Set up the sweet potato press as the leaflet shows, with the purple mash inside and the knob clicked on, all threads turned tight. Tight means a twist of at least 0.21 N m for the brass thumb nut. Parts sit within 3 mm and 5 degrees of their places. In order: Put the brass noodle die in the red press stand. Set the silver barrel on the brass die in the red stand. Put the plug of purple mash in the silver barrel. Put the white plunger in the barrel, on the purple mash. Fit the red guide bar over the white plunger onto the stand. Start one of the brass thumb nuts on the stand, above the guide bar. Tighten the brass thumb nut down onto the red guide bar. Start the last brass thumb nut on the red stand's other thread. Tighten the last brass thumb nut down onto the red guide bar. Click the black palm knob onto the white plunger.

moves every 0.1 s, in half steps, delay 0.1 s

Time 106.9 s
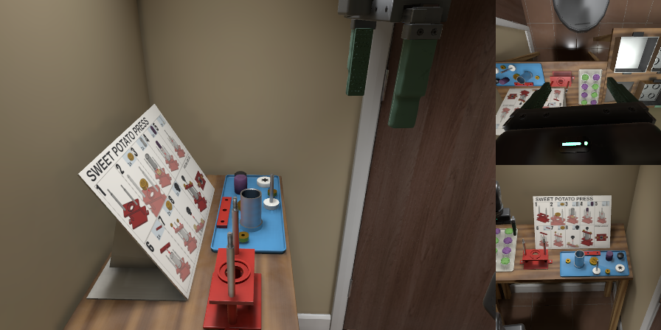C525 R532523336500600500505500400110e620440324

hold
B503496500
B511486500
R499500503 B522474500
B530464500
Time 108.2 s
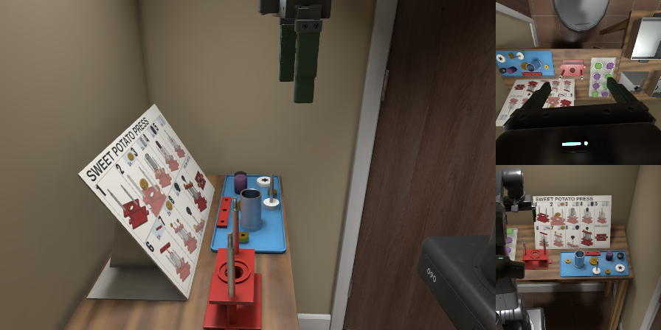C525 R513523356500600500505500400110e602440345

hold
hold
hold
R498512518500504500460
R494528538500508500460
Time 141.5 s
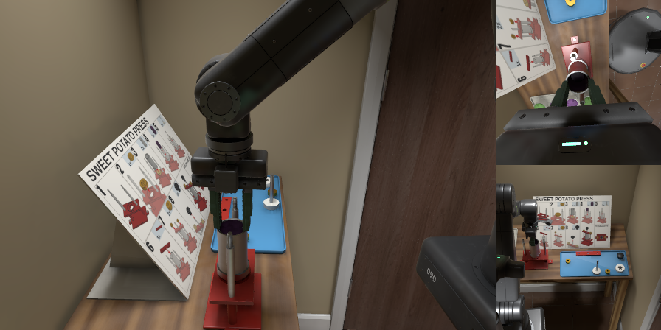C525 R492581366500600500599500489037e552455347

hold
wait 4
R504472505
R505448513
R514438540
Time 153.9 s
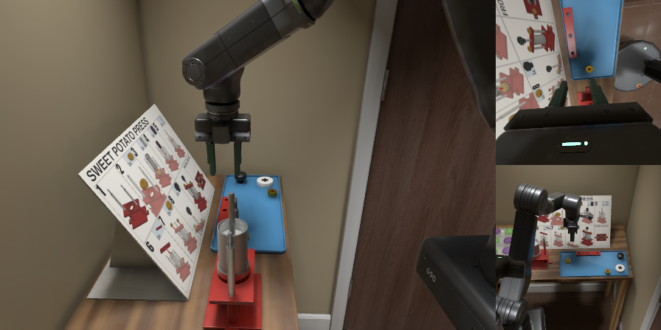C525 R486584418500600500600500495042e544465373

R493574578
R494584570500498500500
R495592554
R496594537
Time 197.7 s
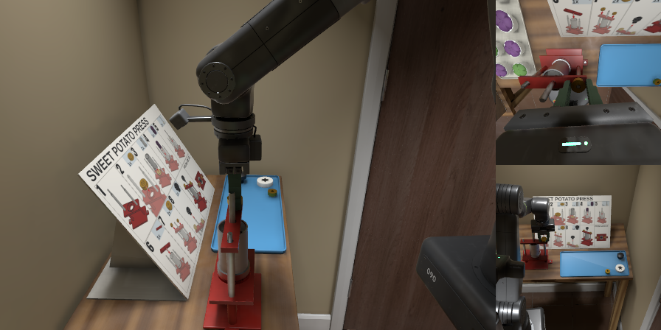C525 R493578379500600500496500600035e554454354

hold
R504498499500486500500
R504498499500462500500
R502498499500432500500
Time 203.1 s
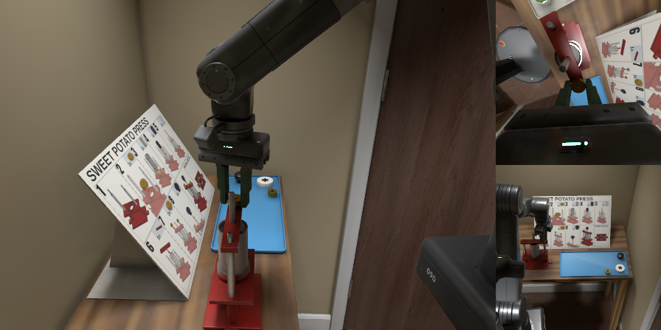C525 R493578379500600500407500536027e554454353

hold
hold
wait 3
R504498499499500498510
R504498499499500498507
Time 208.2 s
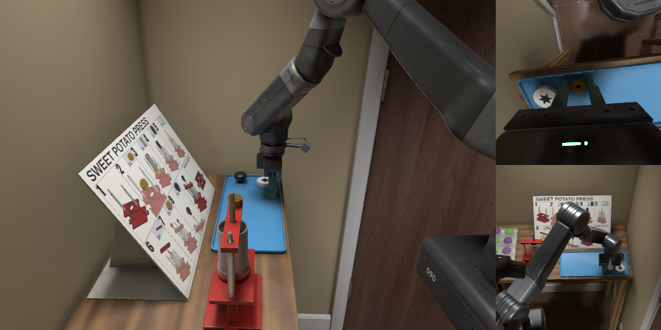C525 R516622461500600499492499400036e543490411

R503498497500500500494
R502498499
R502498499500500500494
hold
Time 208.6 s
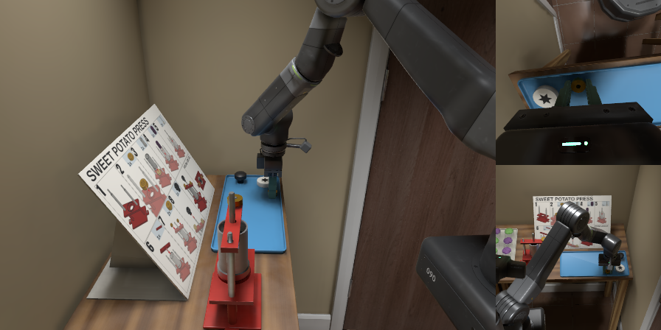C525 R516622461500600500492500400027e543490411

R502498499500500500494
hold
hold
hold
R501472496500498500500
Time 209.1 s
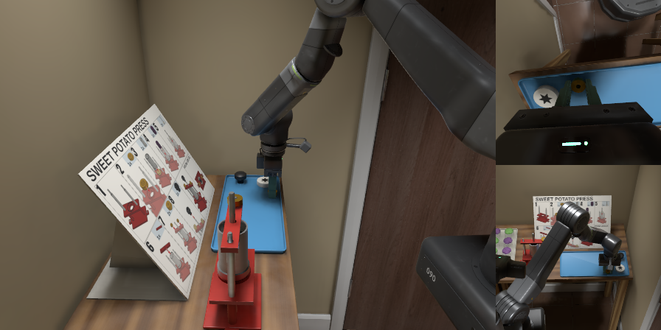C525 R516622461500600500492500400026e543490411

R500444487500494500500
R495418472500486500500
R491408455500478500500
R486412435500468500500
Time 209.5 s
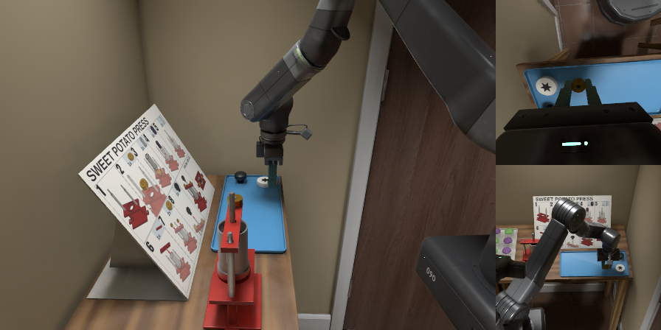C525 R515609458500600500500500400026e546483406

R485422418500460500500
R482434409500454500500
R480442403500452500500
R479448401498450501500
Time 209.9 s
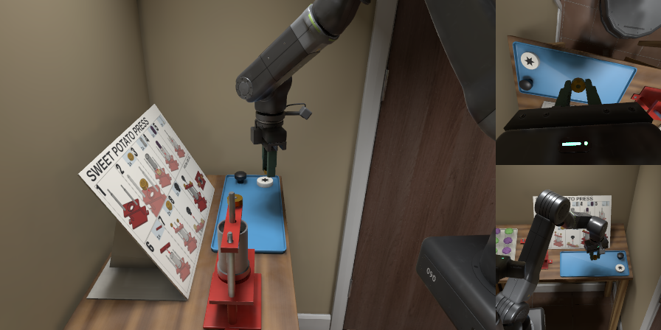C525 R512594440500600501529501404026e550469391

R479450400498450501500
R479450400500450500500
R479450400500450500500
R481450401500450500500
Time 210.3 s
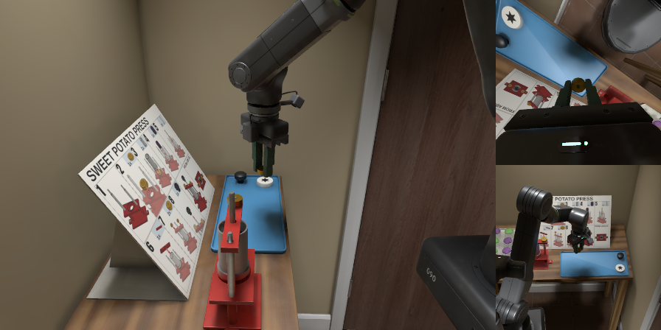C525 R507583419500600501562501422026e553459376

R481450401498450501500
R479448400497450499500
R479448400499450498500
R479450400500450500500
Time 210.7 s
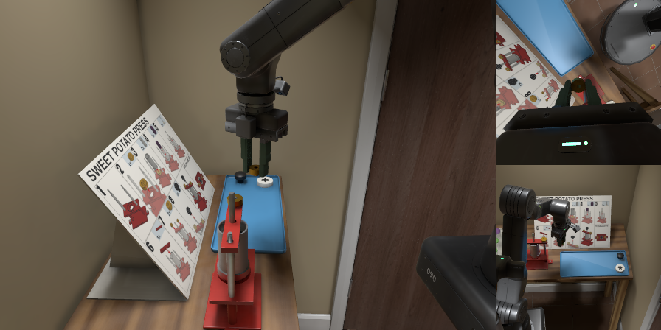C525 R502573398500600500587500450026e559453363

R479450400498450501500
R479450401498450501500
R479452400498448501500
R478460398500448500500
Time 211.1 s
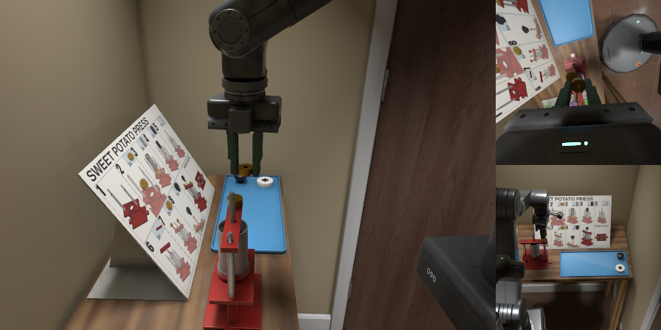C525 R497562377500600500599500485026e566448352

R478476398500448500500
R482510411498454501500
R487540431498464501500
R492554458498480501500
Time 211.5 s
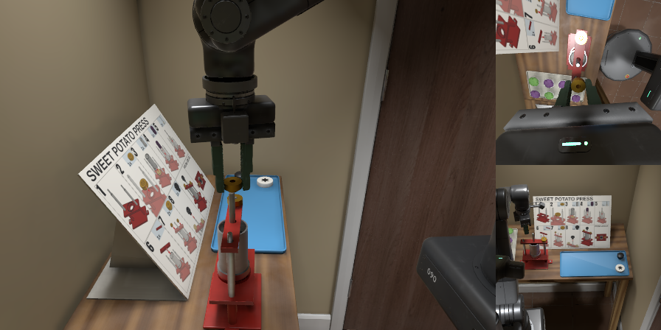C525 R493561357500600500598500521026e567447344

R498550482500492500500
R501530496500498500500
hold
hold
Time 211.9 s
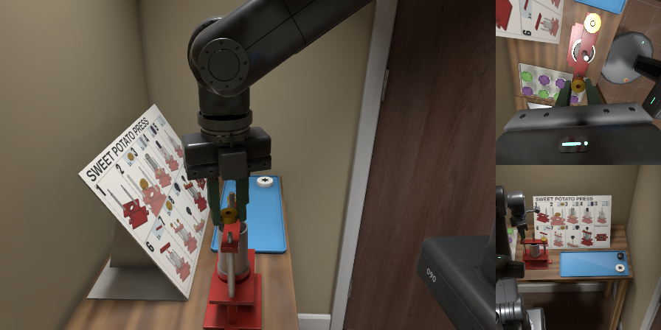C525 R492570353500600500596499527026e561450342

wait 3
R503500501
hold
hold
R503498501
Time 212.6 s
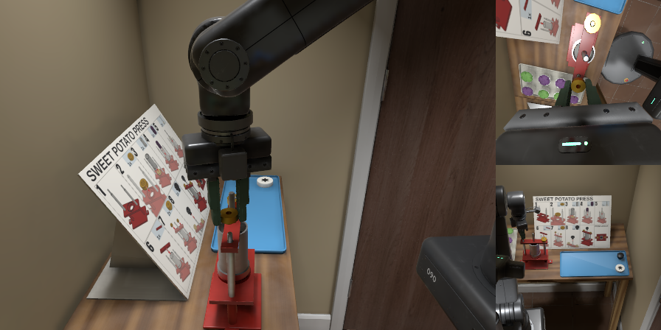C525 R492570353500600500596500527026e561450342

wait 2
R502512499
R502524499
R503526501
R503518501
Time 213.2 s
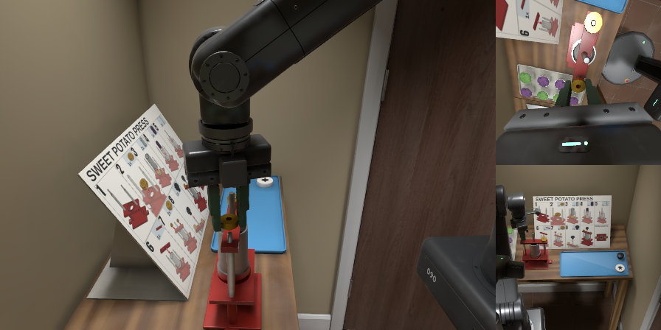C525 R492573353500600500596500527026e559451342

R502514499
R502512499
R504516499
R502516499
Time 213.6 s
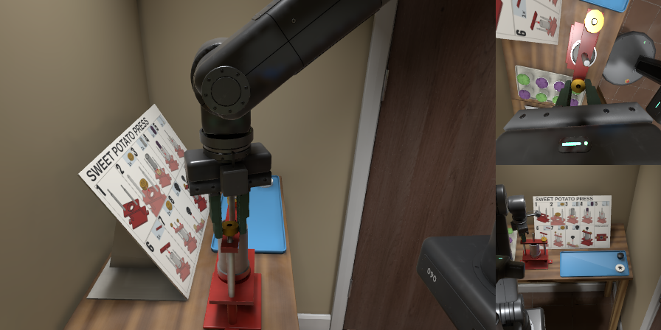C525 R492576353500600500596500527025e557452342

hold
R503502501500500500494
hold
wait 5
R503502501498526501500
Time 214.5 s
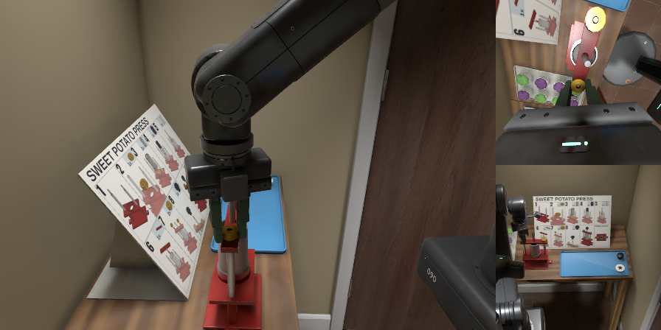C525 R492577353500600500596500527025e556453342

R502502499498556501500
R502502499500584500500
R503502501500604500500
R503502501500614500500
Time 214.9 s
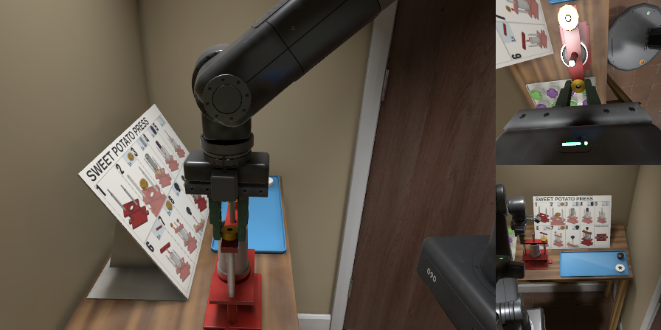C525 R492577353500600500598500482025e556453342

R503502501500616500500
R503502501500618500500
R503502501498618501500
R503502501498618501500
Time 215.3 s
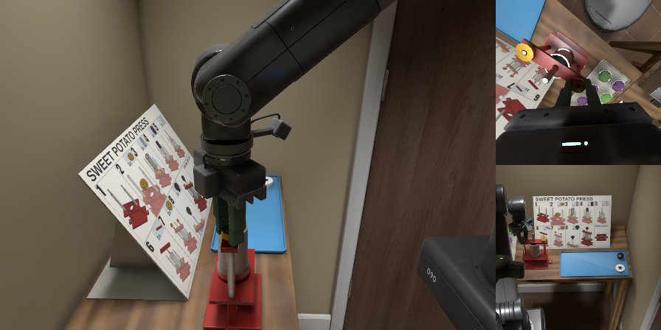C525 R492577353500600500552500414025e556453342

R504502501500618500500
R504502501500616500500
R504504501500616500500
R504504501500618500500
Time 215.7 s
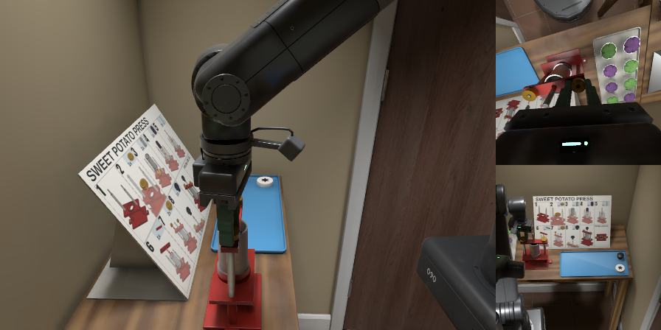C525 R492577353500600500470500405025e556453342

R504504501500618500500
R504504499500618500500
R504504499500618500500
R504504499500616500500
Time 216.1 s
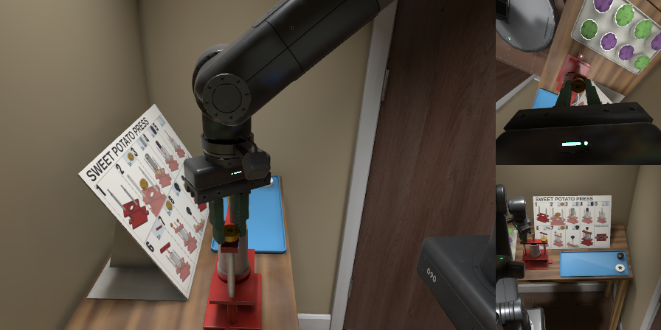C525 R492577353500600500408500460025e556453342

R504504499500616500500
R504504499499618498500
R504504499499618498500
R504504499500618500500
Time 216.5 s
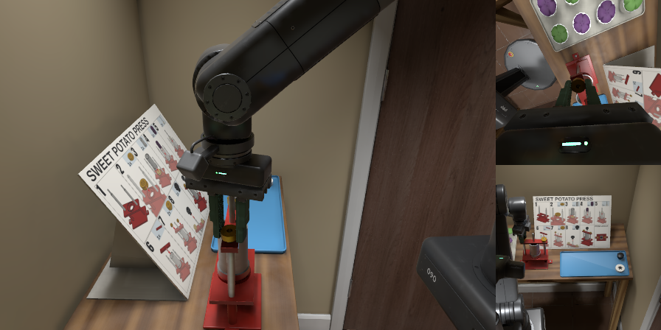C525 R492577353500600499409500542025e556453342

R502504499502614499500
R502504499501596497500
R502504499499572498500
R502504499500540500500
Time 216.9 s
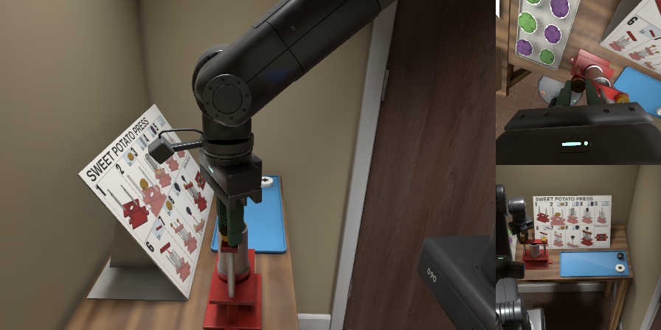C525 R492577353500600500462500592025e556453342

R502504499500516500500
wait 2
R502504499500500500510
R502504499500500500509
hold
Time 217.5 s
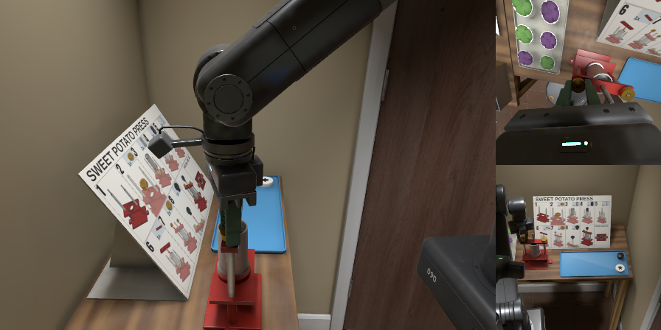C525 R492577353499600500473500596025e556453342

hold
hold
hold
R504498501500494500500
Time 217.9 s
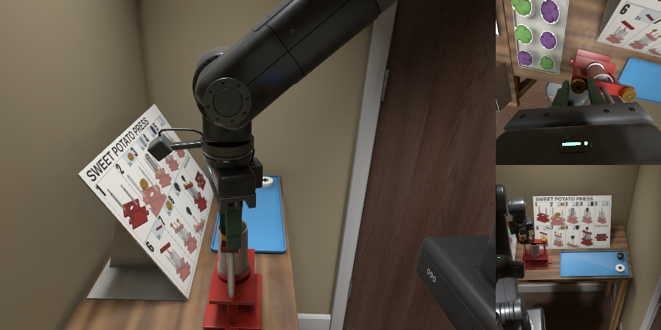C525 R492578353500600500473500596034e556453342

R503498501500466500500
R503498501500434500500
R502498499500406500500
R502498499500388500500
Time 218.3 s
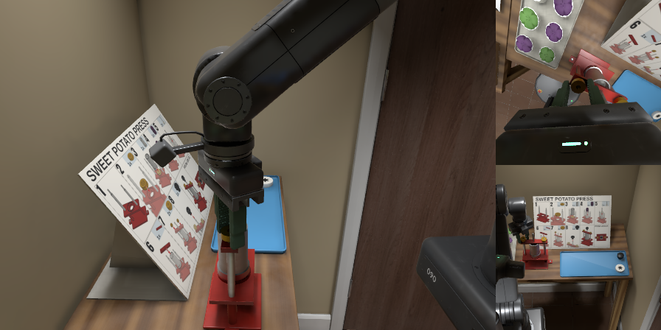C525 R492578353500600500443500582034e556453342

R502498499500380500500
R502498499500378500500
R502498499500378500500
R502498499500380500500
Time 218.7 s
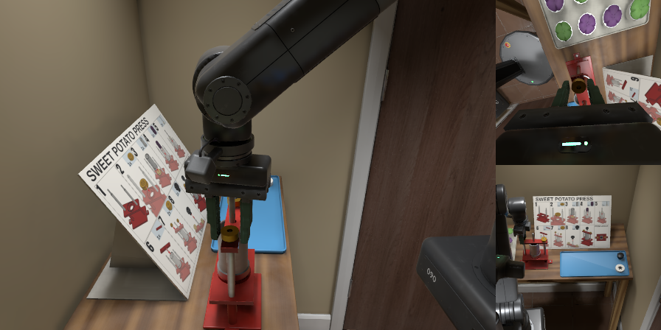C525 R492578353500600500400500509034e556453342

R503498501500380500500
R503498501500378500500
R502498499500378500500
R502498499500378500500
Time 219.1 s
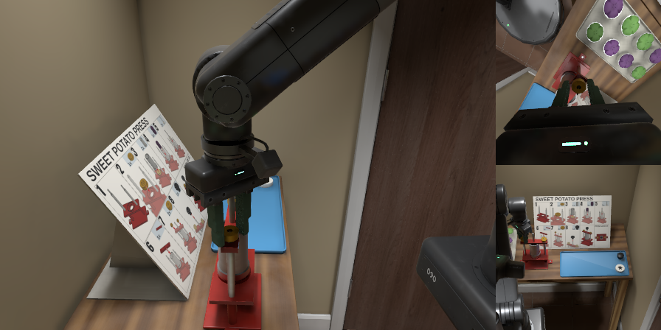C525 R492578353500600500430500429034e556453342

R502498499500378500500
R503498501500380500500
R503498501500380500500
R502500499500378500500
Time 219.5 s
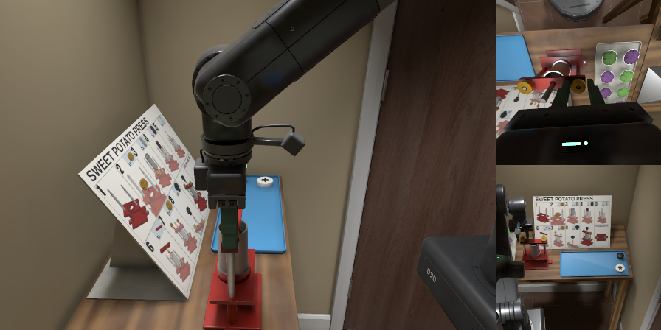C525 R492577353500600500511500401034e556453342

R502500499500378500500
R502498499500378500500
R503498501500378500500
R502498499500378500500
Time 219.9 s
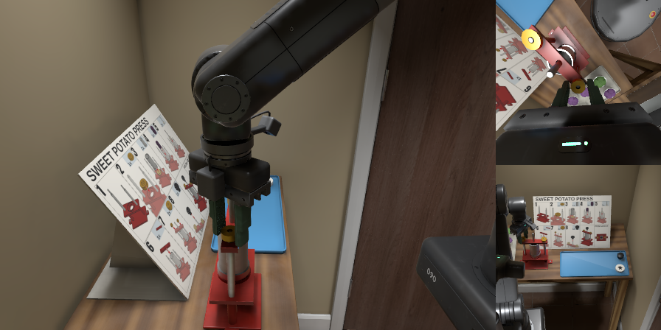C525 R492577353500600500584500446034e556453342

R502498499500380500500
R502498499500380500500
R503498501501378502500
R502498499498380501500
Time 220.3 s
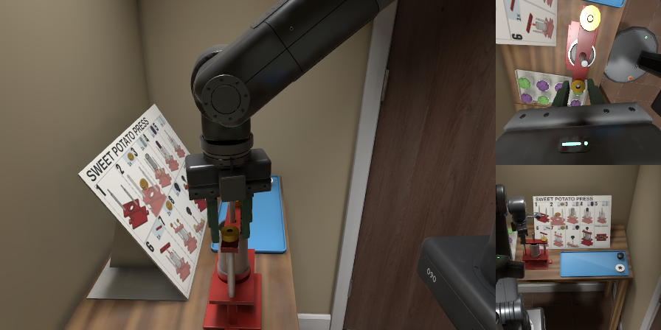C525 R492577353501600500595499532034e556453342

R502498499500394500500
R502498499500416500494
R502498499500450500500
hold
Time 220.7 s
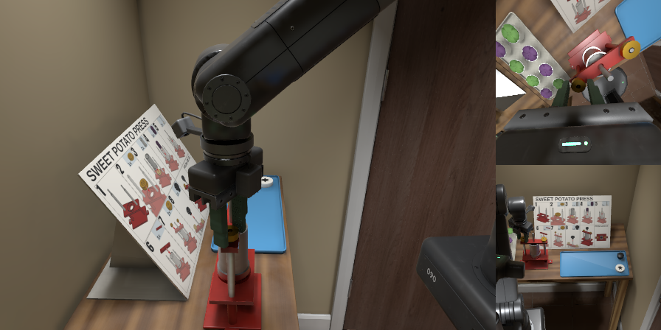C525 R492577353500600500556500583034e556453342

R503500501500498500494
hold
R503498501500500500494
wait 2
R502498499500506500500
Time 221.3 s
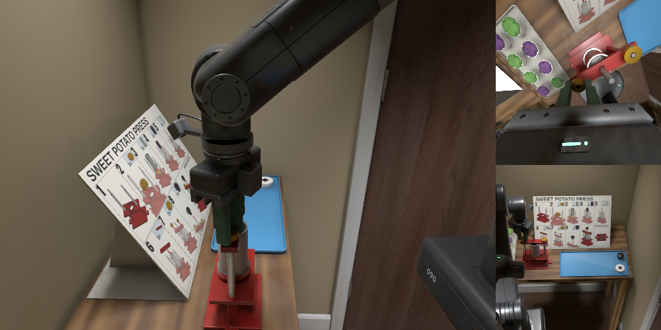C525 R492577353500600500549500587025e556453342

R502498499500534500500
R502498499501566502500
R503500501501594502500
R503500501500612500500
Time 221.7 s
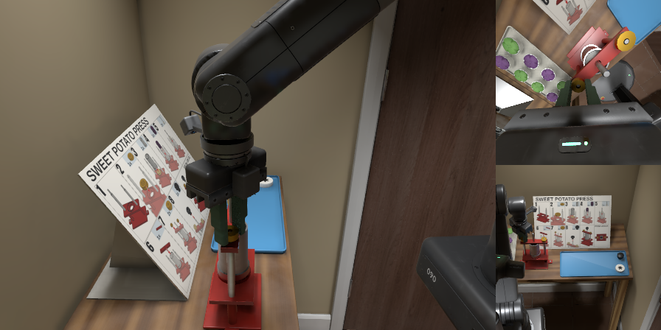C525 R492577353500600500575500567025e556453342

R503500501500620500500
R503500501500622500500
R503500501500622500500
R503500501500622500500
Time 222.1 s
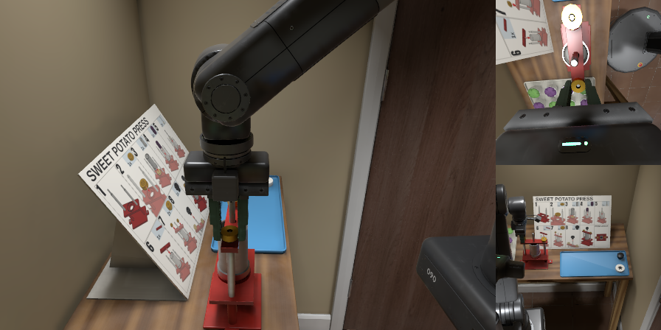C525 R492577353500600500599500485025e556453342

R504500501500622500500
R504500501500622500500
R504500501500622500500
R504500501500620500500
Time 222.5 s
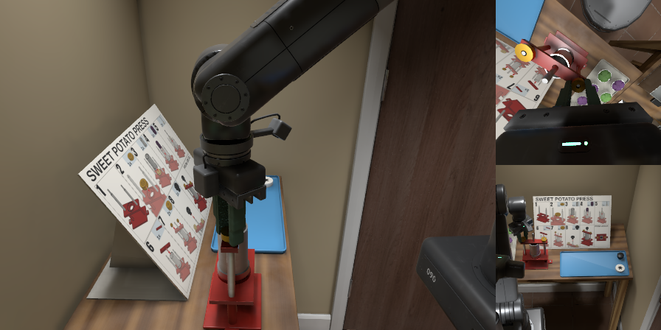C525 R492577353500600500551500414025e556453342

R504500501500620500500
R504500501500622500500
R504500501500622500500
R504500501500622500500
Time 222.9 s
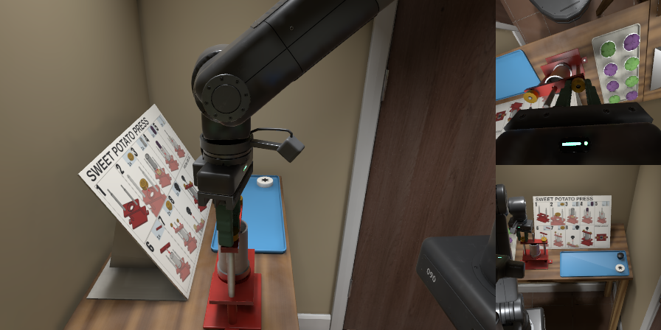C525 R492577353500600500465500406025e556453342

R504500499500622500500
R504500499500622500500
R504500499500622500500
R504500499500622500500
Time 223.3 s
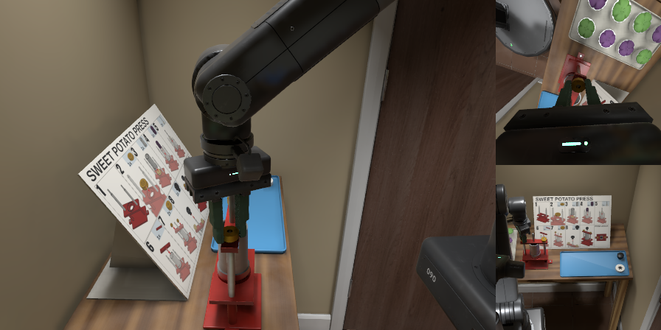C525 R492577353500600500405500468025e556453342

R504500499500620500500
R504500499500620500500
R504500499500622500500
R504500499500620500500
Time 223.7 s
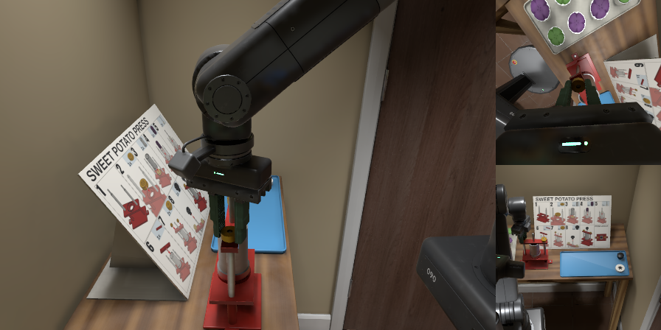C525 R492577353500600500415500553025e556453342

R502500499500606500500
R502500499500586500500
R502500499500550500500
R502500499500518500500
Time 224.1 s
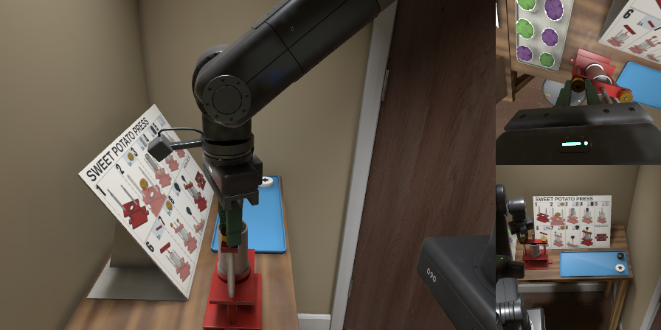C525 R492577353500600500470500596025e556453342

hold
hold
R502498499500500500510
R502498499500500500509
hold
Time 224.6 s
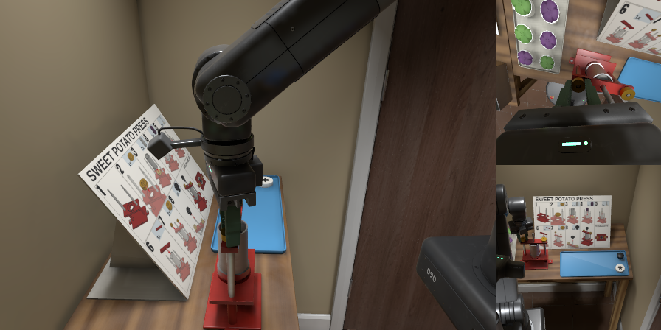C525 R492577353500600500474500596029e556453342

hold
R502500499500494500500
R502500499500466500500
R503498501500434500500
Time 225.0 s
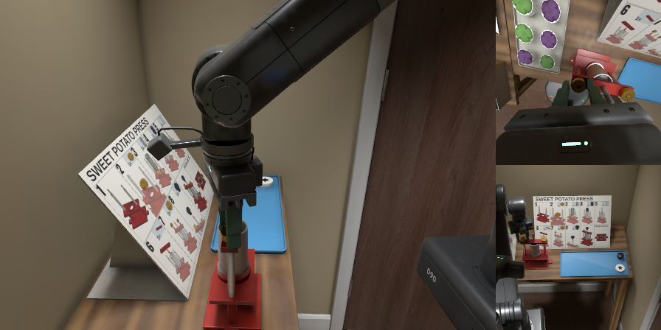C525 R492578353500600500469500595034e556453342

R503498501500406500500
R503498501500388500500
R502500499500380500500
R502498499500378500500
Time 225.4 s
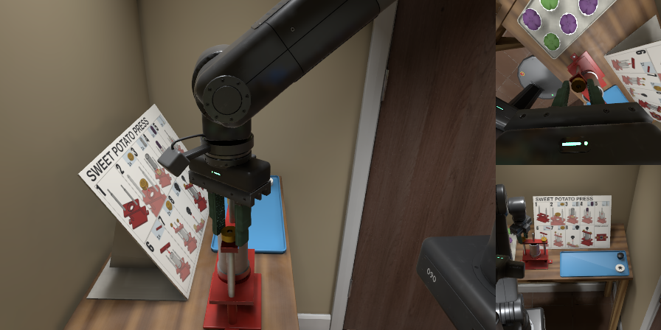C525 R492577353500600500414500552034e556453342

R502498499500378500500
R502498499500378500500
R502500499500378500500
R503500501500380500500
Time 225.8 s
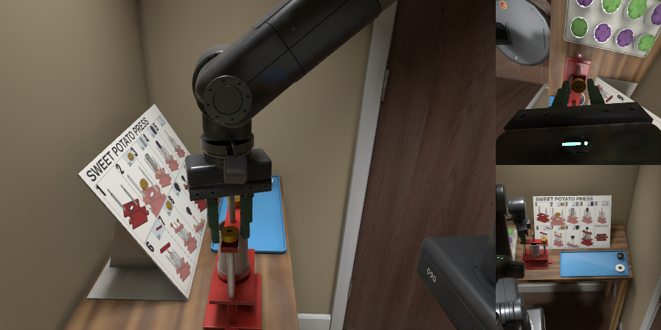C525 R492577353500600500406500466034e556453342

R503498501500380500500
R502498499499378498500
R502498499500378500500
R502500499500378500500
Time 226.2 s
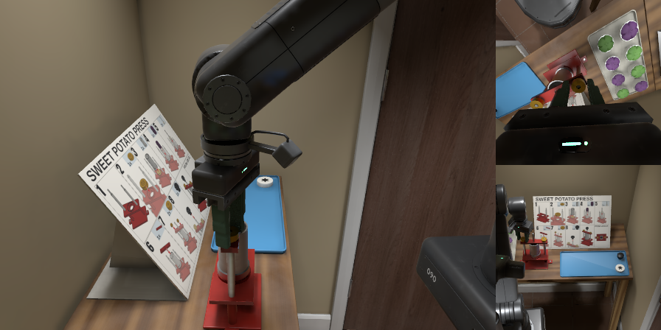C525 R492577353500600500468500405034e556453342

R503498501500378500500
R502498499500380500500
R502498499500380500500
R502500499500378500500
